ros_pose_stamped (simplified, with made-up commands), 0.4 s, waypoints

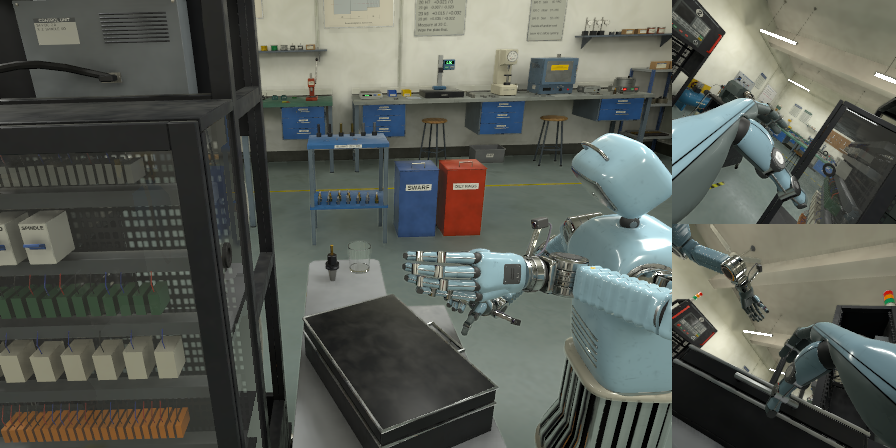R 375 -88 123, 52 74 -42, 28 32 90, 85, tips 16 39 127, 24 140 127, 7 140 127, -11 141 122, -28 143 107. L 506 247 460, 84 -52 -16, -55 -78 -31, 108, tips 16 -23 126, 25 -155 127, 7 -155 127, -11 -156 122, -28 -156 103. Camera 593 987 817, 10 -93 -37, -100 -10 -2
right_pose: {position: {x: 0.3747, y: -0.0884, z: 0.1231}, orientation: {x: 0.276, y: 0.798, z: 0.515, w: 0.151}}
right_gripper: {position: 0.0847}
right_thumb: {thumb_x: 0.0157, thumb_y: 0.0390, thumb_z: 0.1271}
right_index: {index_x: 0.0244, index_y: 0.1404, index_z: 0.1272}
right_middle: {middle_x: 0.0066, middle_y: 0.1399, middle_z: 0.1271}
right_ring: {ring_x: -0.0112, ring_y: 0.1405, ring_z: 0.1220}
right_little: {little_x: -0.0281, little_y: 0.1430, little_z: 0.1066}
left_pose: {position: {x: 0.5063, y: 0.2469, z: 0.4601}, orientation: {x: 0.689, y: -0.323, z: 0.644, w: 0.078}}
left_gripper: {position: 0.1080}
left_thumb: {thumb_x: 0.0161, thumb_y: -0.0228, thumb_z: 0.1263}
left_index: {index_x: 0.0249, index_y: -0.1553, index_z: 0.1273}
left_middle: {middle_x: 0.0065, middle_y: -0.1551, middle_z: 0.1273}
left_ring: {ring_x: -0.0113, ring_y: -0.1558, ring_z: 0.1224}
left_little: {little_x: -0.0280, little_y: -0.1557, little_z: 0.1031}

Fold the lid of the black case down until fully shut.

finished: true
